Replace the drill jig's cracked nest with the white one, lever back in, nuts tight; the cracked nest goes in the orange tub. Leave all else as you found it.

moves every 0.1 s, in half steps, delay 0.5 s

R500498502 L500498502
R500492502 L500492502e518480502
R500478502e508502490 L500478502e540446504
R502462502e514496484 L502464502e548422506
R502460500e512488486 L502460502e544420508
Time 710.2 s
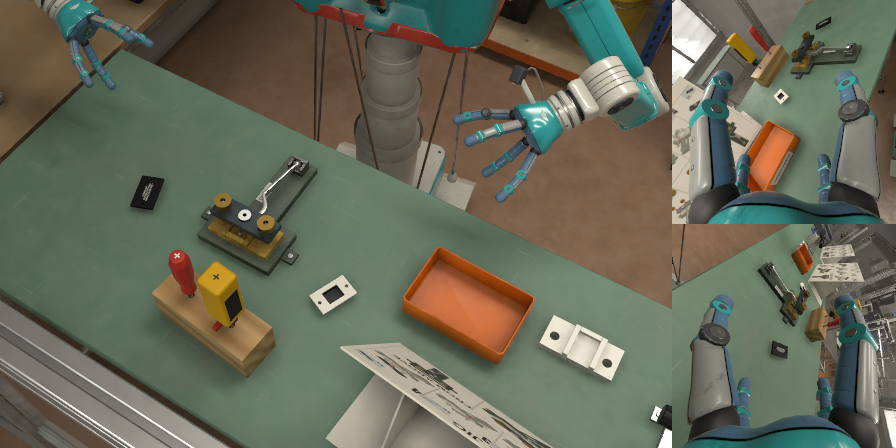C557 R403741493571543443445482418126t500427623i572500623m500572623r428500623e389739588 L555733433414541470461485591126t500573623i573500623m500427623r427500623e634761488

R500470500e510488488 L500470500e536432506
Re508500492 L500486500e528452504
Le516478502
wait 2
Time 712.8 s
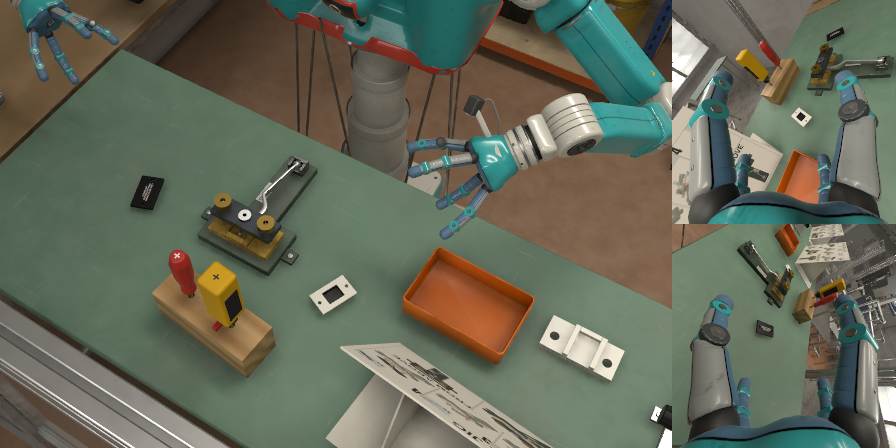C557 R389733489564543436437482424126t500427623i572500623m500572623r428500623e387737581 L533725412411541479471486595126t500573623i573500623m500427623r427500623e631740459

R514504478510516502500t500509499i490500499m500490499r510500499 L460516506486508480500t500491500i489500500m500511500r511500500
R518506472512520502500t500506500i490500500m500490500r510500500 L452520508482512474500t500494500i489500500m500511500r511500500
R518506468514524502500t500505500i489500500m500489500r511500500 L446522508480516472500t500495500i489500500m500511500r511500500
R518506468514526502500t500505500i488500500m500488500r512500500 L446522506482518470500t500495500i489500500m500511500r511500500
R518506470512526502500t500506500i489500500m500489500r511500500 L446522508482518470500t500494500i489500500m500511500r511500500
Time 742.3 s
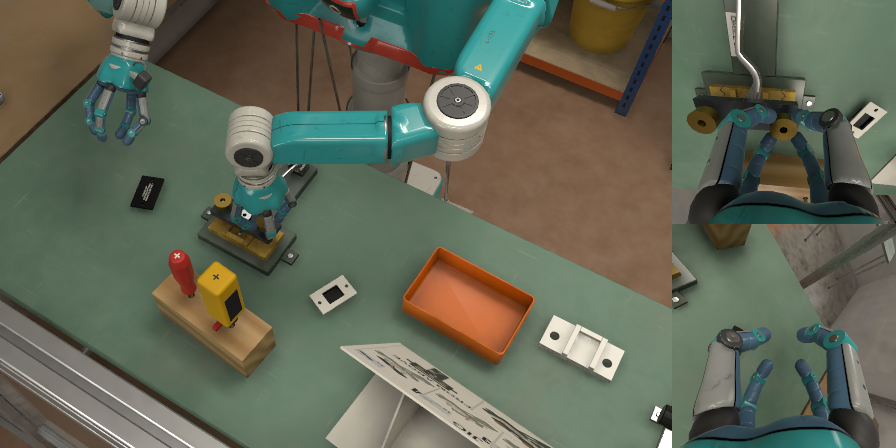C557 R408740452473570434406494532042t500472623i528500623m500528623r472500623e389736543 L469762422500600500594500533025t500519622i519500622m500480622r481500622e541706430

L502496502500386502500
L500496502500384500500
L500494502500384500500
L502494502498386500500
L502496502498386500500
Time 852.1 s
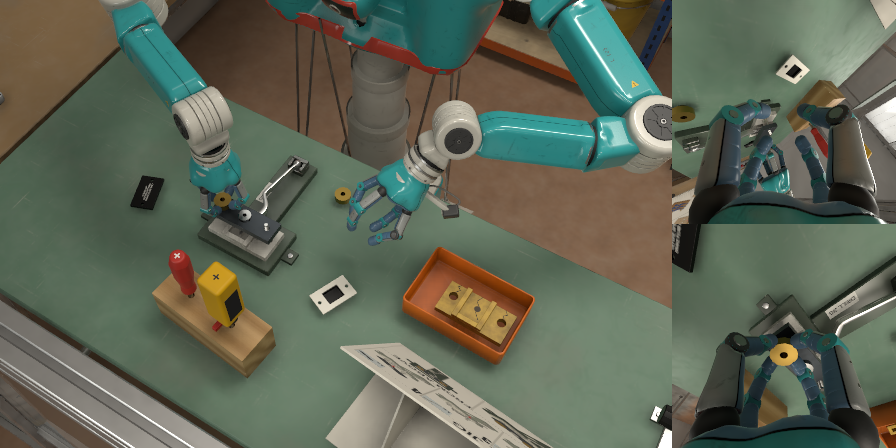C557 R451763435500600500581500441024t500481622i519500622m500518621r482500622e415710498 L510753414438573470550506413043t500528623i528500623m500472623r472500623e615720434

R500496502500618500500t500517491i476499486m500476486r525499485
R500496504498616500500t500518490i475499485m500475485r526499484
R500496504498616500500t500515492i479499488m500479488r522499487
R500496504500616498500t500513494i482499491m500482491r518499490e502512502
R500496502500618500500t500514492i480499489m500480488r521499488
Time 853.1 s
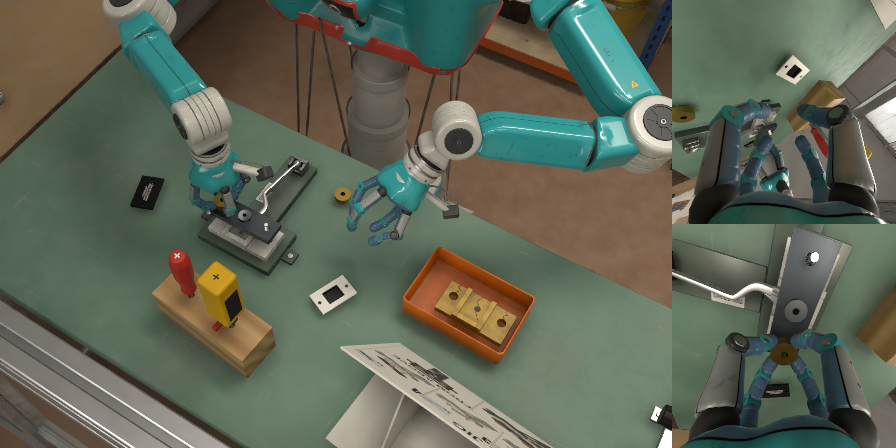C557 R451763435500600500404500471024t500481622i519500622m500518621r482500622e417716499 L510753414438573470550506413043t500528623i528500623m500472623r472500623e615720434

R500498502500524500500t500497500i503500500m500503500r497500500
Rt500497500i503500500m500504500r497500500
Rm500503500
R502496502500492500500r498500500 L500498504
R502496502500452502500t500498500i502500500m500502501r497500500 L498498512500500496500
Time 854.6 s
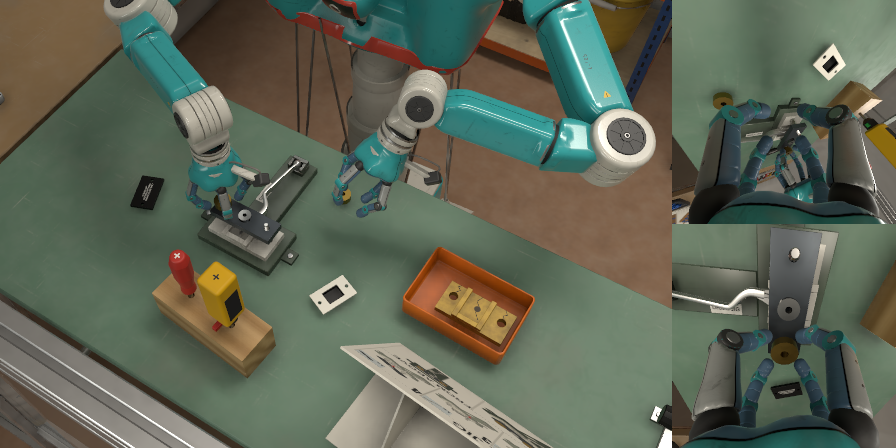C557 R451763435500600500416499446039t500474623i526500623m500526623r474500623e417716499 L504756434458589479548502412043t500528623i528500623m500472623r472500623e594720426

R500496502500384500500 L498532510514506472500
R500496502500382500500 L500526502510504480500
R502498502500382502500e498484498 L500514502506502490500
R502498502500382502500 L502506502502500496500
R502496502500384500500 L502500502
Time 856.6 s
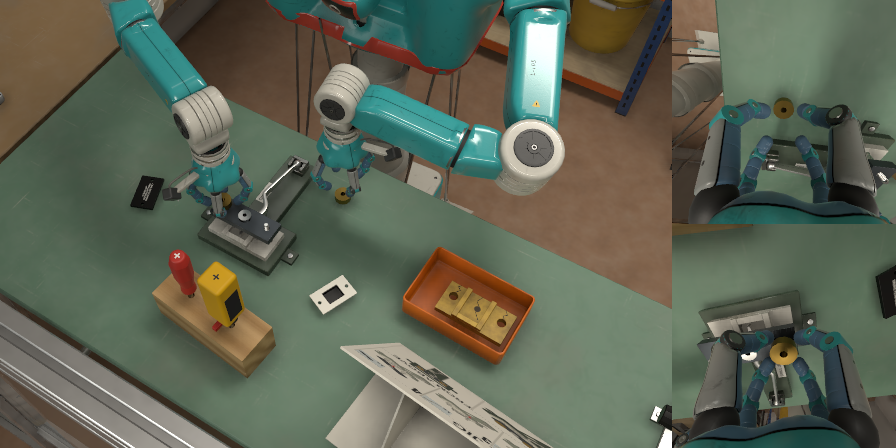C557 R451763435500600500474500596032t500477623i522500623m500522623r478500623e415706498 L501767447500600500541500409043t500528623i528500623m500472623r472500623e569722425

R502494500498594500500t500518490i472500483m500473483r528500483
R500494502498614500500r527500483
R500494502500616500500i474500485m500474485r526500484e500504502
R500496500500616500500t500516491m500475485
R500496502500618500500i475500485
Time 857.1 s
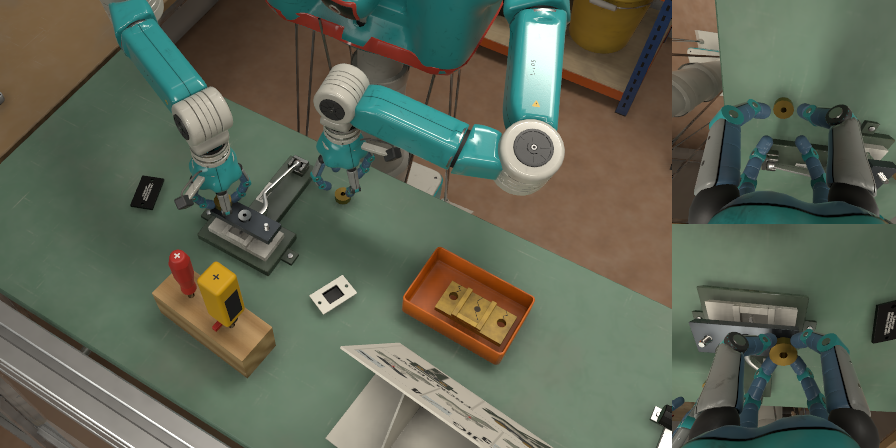C557 R451764435500600500479500598024t500481622i519500622m500518622r482500622e415706498 L501767447500600500541500409043t500528623i528500623m500472623r472500623e569722425

R500494502498618500500e498502502
R500496502500616500500
R500496502500616500500
R500496502500618500500
R500496502498618500500
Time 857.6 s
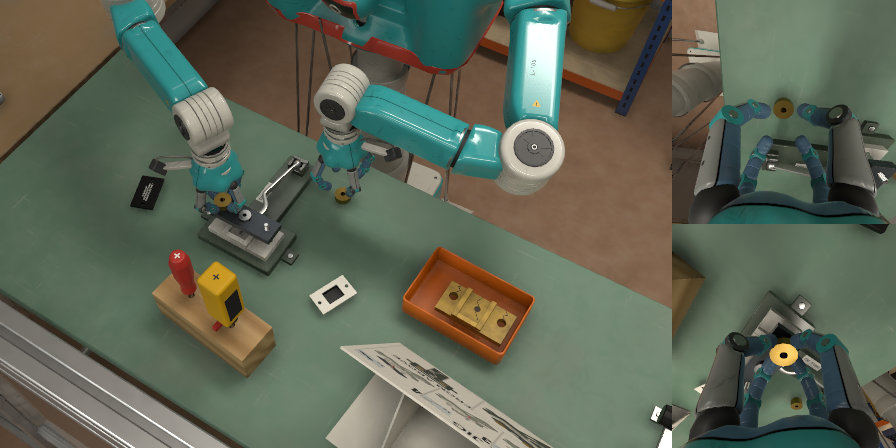C557 R451764435500600500577500564024t500481622i518500622m500518622r482500622e415708498 L501767447500600500541500409043t500528623i528500623m500472623r472500623e569722425

R500496502498618500500e498504502
R500496502500618500500
R500496504500616500500
R500496504500616500500
R500496504500618500500
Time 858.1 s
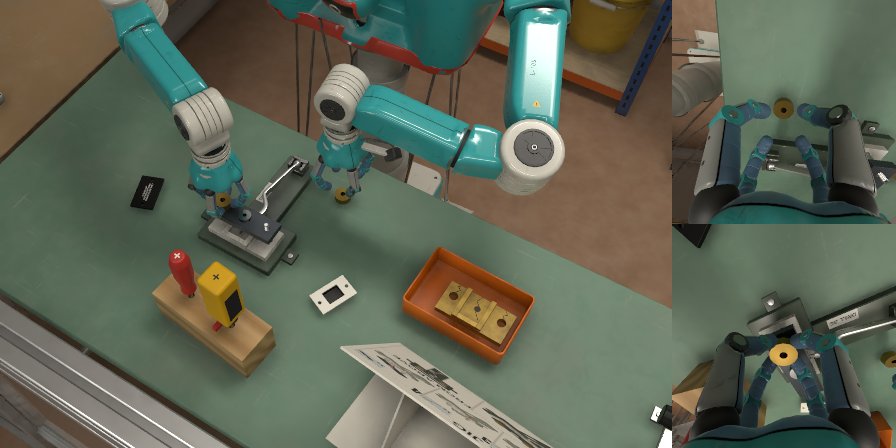C557 R451764435500600500592500460024t500481622i518500622m500518622r482500622e415710498 L501767447500600500541500409043t500528623i528500623m500472623r472500623e569722425

R500496504498618500500
R500496504498618500500e500508502
R500496504500618498500
R500496504500616498500
R500496504500616500500
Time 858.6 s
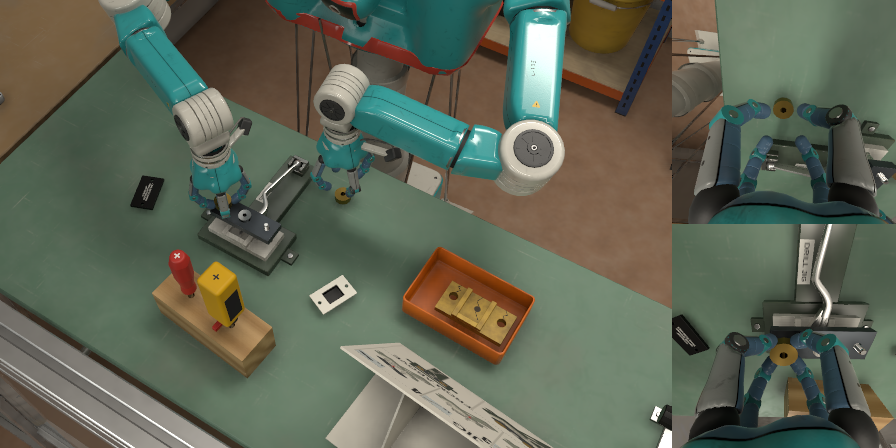C557 R451764435500600500505500400024t500481622i518500622m500518622r482500622e416712498 L501767447500600500541500409043t500528623i528500623m500472623r472500623e569722425

R502496504500618500500
R502496504500618500500e504512502
R502496504500616500500t500512494i480500489m500480489r520500489
R502496504500616500500t500504498i493500497m500493497r507500497
R502496504500610500500t500499500i501500500m500501500r499500500
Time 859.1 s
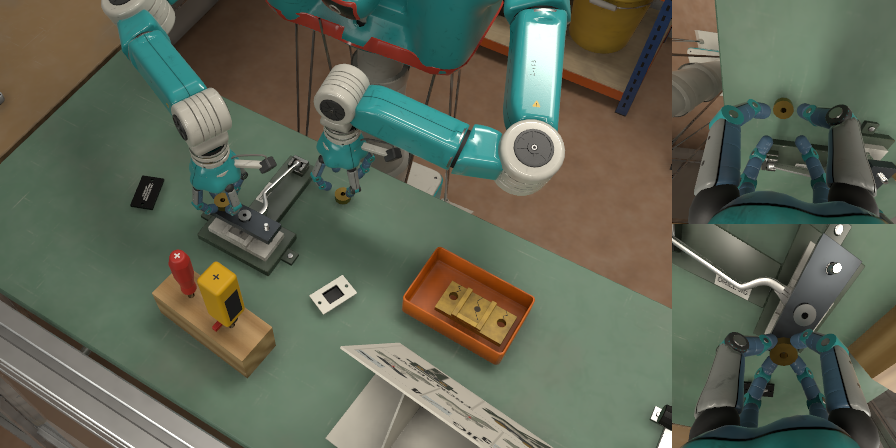C557 R451764435500600500413500451024t500481622i519500622m500518622r482500622e417716499 L501767447500600500541500409043t500528623i528500623m500472623r472500623e569722425

R502498504500568500500t500498500i502500500m500502500r498500500
R502498502500524500500t500498500i502500500m500503500r497500500
Rt500497500i503500500m500503500r497500500
hold
R500496502500492502500t500499500i502500500m500503500r497500500
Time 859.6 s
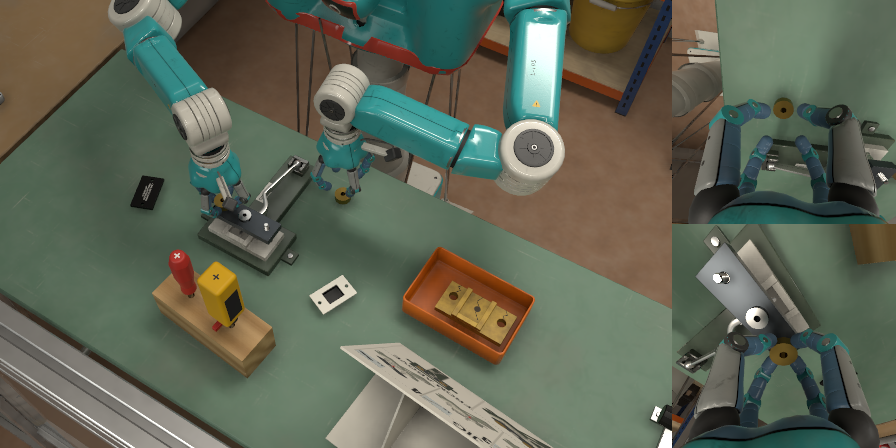C557 R451763435500600500416500554026t500479622i520500622m500519622r481500622e419720499 L501767447500600500541500409043t500528623i528500623m500472623r472500623e569722425

R500496502500452502500t500499500i502500500m500503500r497500500 L500504502
R500494502500408500500t500498501i502500501m500503501r497500501e490482498 L500512502
R502494500500388500500i502500501m500503501 L500522502
R500496500500386500500 L500530502
R502498502500386500500t500499500i501500500r499500500 L500534502
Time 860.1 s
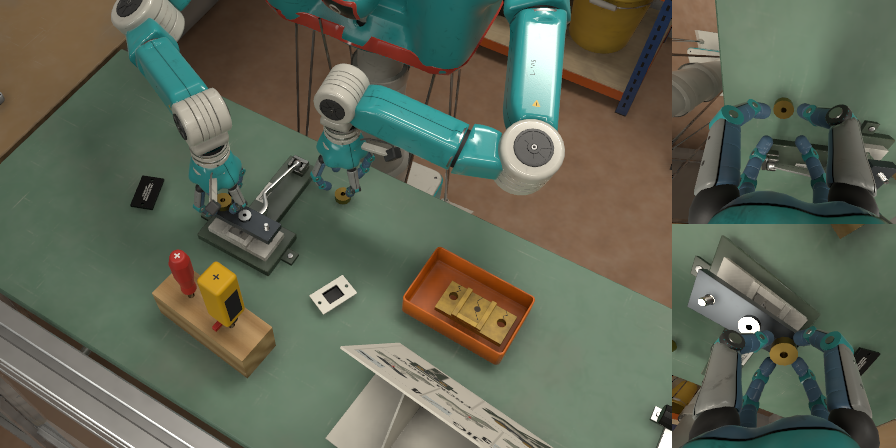C557 R451764435500600500421500561034t500476622i524500622m500523622r477500622e419721499 L501767447500600500541500409043t500528623i528500623m500472623r472500623e569722425

R500498502500384500500 L500534502t500495500i497500500m500503500r504500500
R500496502500386500500e492478498 L502524502i490500500m500510500r505500500
R500496502502384500500 L502514500t500495500r505500500
R502496502502384500500 Lt500495500i496500500m500504500r505500500
R502498502500386500500 L500500502t500495500i497500500m500503500r505500500
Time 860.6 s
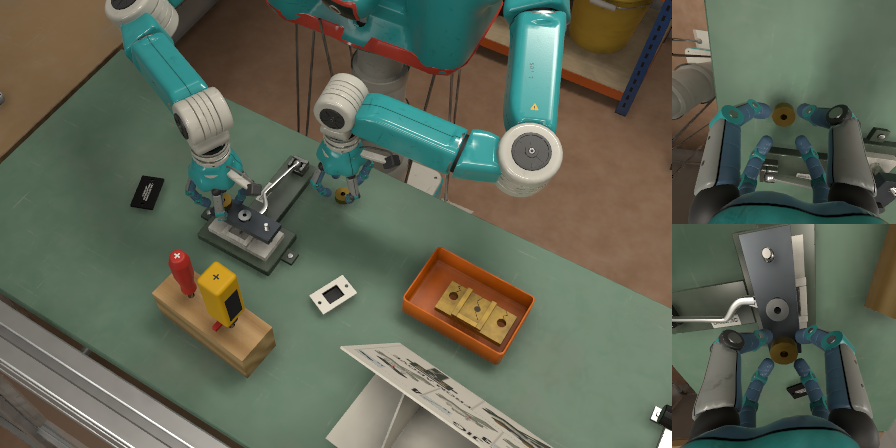C557 R451763435499600500406499467039t500474623i526500623m500526623r474500623e417717499 L501774448500600500541500409043t500528623i528500623m500472623r472500623e569726426

R500496500500386500500 L500498502t500499500i499500500r501500500
R500496500500386500500 Lt500492496i486500494m500514494r512500494
R500496502500386500500 Lt500485491i477500487m500523487r521500488
R500498502500384500500 Lt500484491i477500487m500523487r522500488
R502498502500384502500 Lt500486492i479500488m500521488r520500489
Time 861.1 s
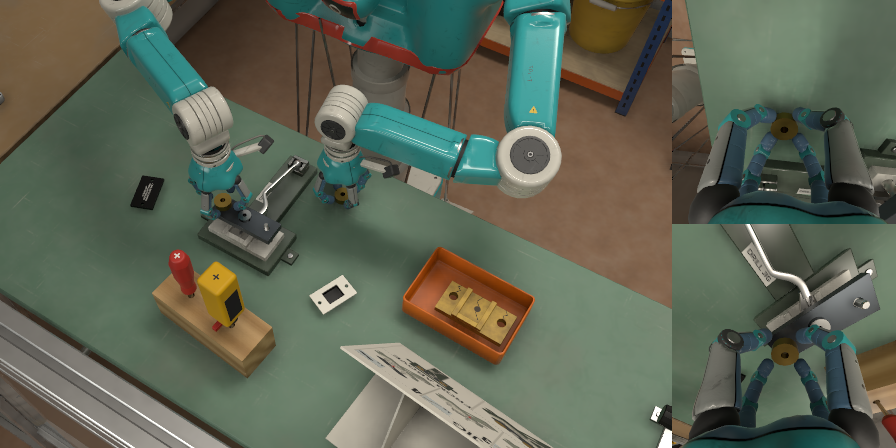C557 R451763435500600500486500401040t500473623i526500623m500526623r474500623e416712498 L501779447500600500541500409027t500521623i521500623m500480623r478500623e570728427

R502496502500384502500e498484498 Lt500485492i477500487m500523486r522500488
R502496502500384500500 Lt500484491i476500485m500525485r523500487
R500496500500386500500 Lt500483491i475500485
R500498502500386502500
R502496502500384502500 Lm500525484r524500486
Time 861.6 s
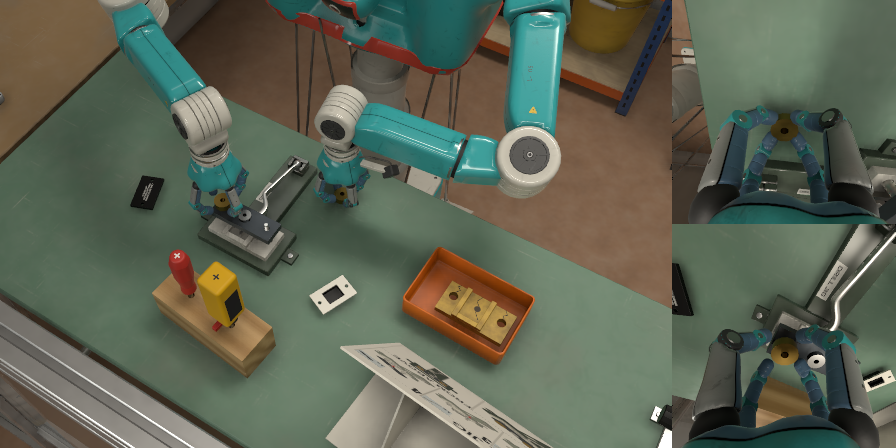C557 R451763435500600500581500441040t500473623i526500623m500526623r474500623e415710498 L501779448500600500541500409023t500519622i518500622m500482622r481500622e570728427

R502496502500384500500
R500498500500386500500t500504500i496500500m500496500r504500500
R500498502500386502500t500505500i495500500m500495500r505500500e498488500
R502498502500392502500t500505500i495500500m500495500r505500500
R500496502500432500500
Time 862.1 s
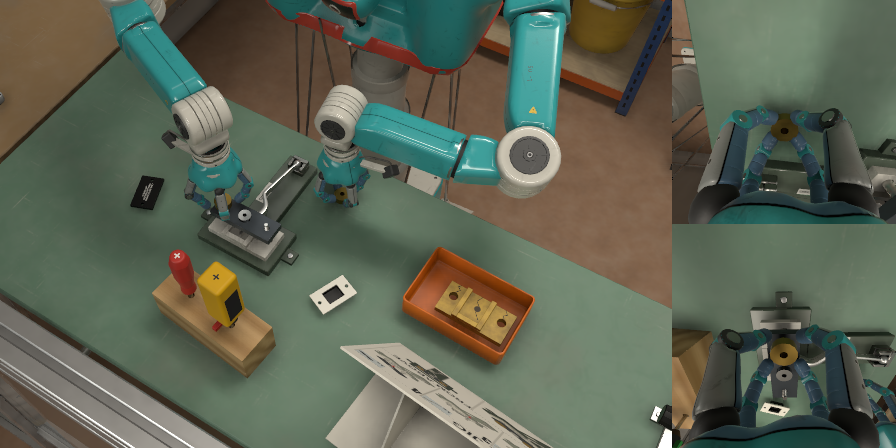C557 R451763435500600500589500545040t500473623i526500623m500526623r474500623e415708498 L501779448500600500541500409023t500519622i518500622m500482622r481500622e570728427

Rt500508497i488500495m500488495r512500495
Rt500517492i475500487m500475487r525500487
R502498502500508500500t500520489i473500484m500473484r528500483
R502496502500550500500t500521488i472500482m500472482r529500481
R502496502500594500500m500472482r530500481
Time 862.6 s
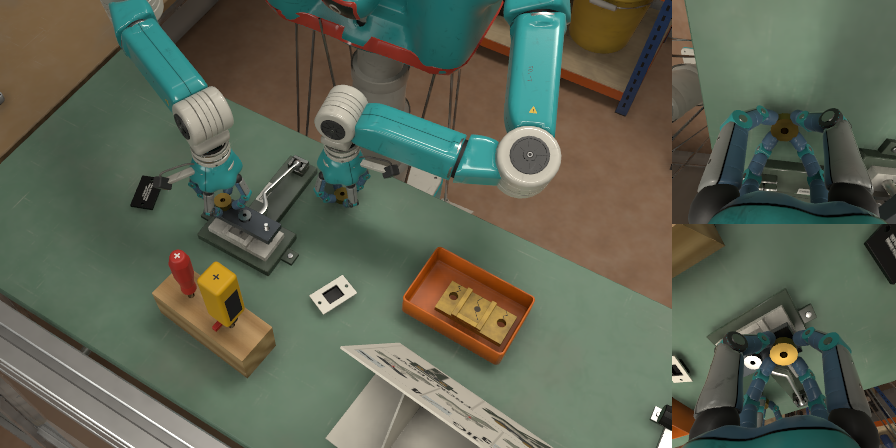C557 R451763435500600500516500599030t500479623i522500623m500522623r478500623e415706498 L501779447500600500541500409023t500519622i518500622m500482622r481500622e570728427

R502496502500614500500t500521488
R500496502500618500500i472500481r529500481e500504502
R500496502500618500500
R500496502498618500500
R500496502498620500500
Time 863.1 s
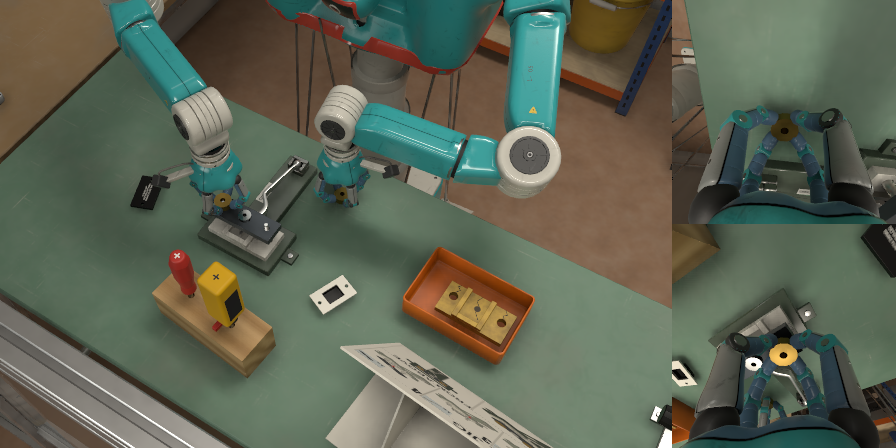C557 R451764435500600500550500587023t500481622i518500622m500518622r481500622e415707498 L501779447500600500541500409023t500519622i518500622m500482622r481500622e570728427

R500496502500618500500e502504500 Li475501485r523501487
R500496502500618500500
R500496502500620500500t500522487i470500480m500470479r531500479
R500496502498620498500t500521487i471500481m500471480r530500480
R500496502498618500500t500522487i470500480m500470479r531500479
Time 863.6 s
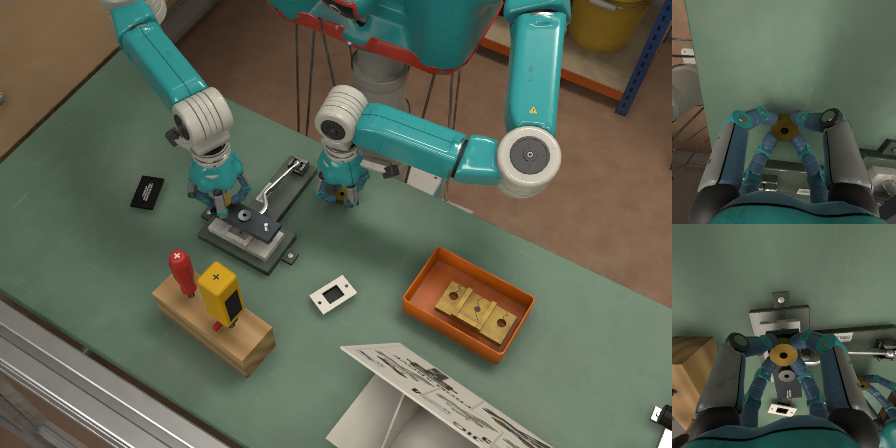C557 R451764435500600500600500494023t500482622i518500622m500518622r481500622e415709498 L501779447500600500541500409023t500519622i518500622m500482622r481500622e570728427

R500496502500618500500t500521487i471500481m500471480r530500480e502506500
R500496502500618500500i470500480m500470479r531500479
R500496502500618500500t500520488i472500482m500471481r529500481
R500498504498614500500
R500498504498600500500t500523485i468500478m500468477r532500477
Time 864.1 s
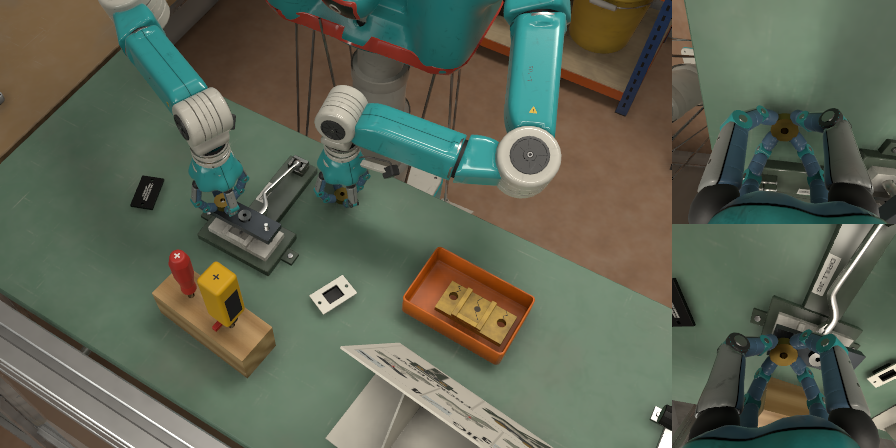C557 R451764435500600500538500407023t500482622i518500622m500518622r481500622e416712498 L501779447500600500541500409023t500519622i518500622m500482622r481500622e570728427

R500498504500584500500t500526483i465500474m500465473r536500473
R500496502500576500500t500527480i462500469m500462468r537500469e502502500
R500496502500574500500t500527481r537500470
R500496502498574500500
R500496502498576500500m500462469 Li475501484m499526484r523501487
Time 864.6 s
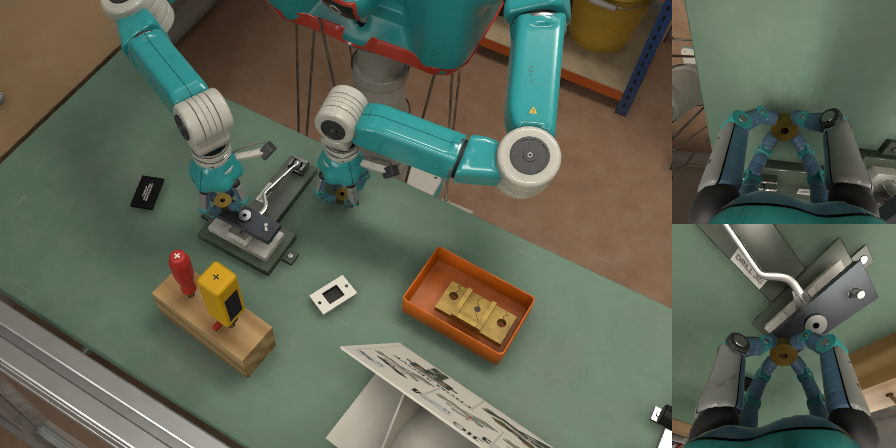C557 R451764435500600500438500421023t500482622i518500622m500518622r482500622e416715499 L501779447500600500541500409023t500519622i518500622m500482622r481500622e570728427

R500496502500576500500
R500496502500578500500
R500498504500578500500 Li475501485m499526484r523501487
R496498502498578500500e500506500 Li475501485m499526484r523501487
R494498502500578500500t500524483i461500467m500459465r535500471 Li475501485m499526484r523501487
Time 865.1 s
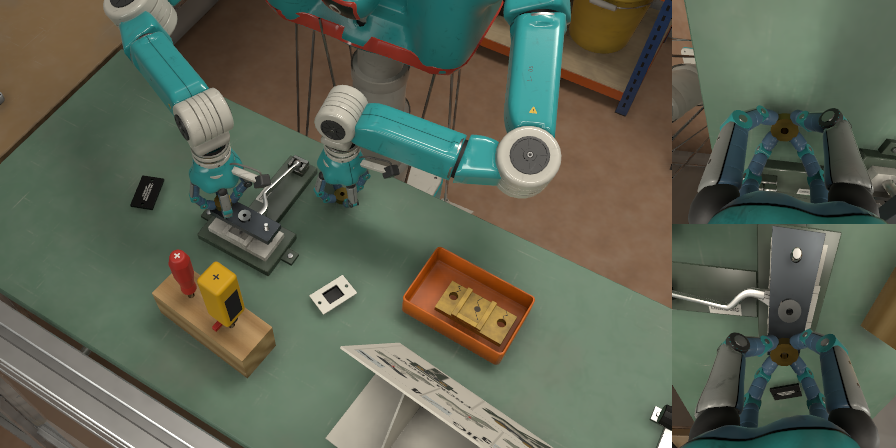C557 R451764435500600500403500478022t500483621i518500622m500518622r482500621e417717499 L501779447500600500541500409023t500519622i518500622m500482622r481500622e570728427

R496498502500572500500 Li475501485m499526484r523501487
R498498502500546500500t500526482i461501468m500461467 Li475501485m499526484r523501487
R492498502500520500500t500524484r533501474 Li475501485m499526484r523501488
Li475501485m499526484r523501488
Li475501485m499526484r523501487
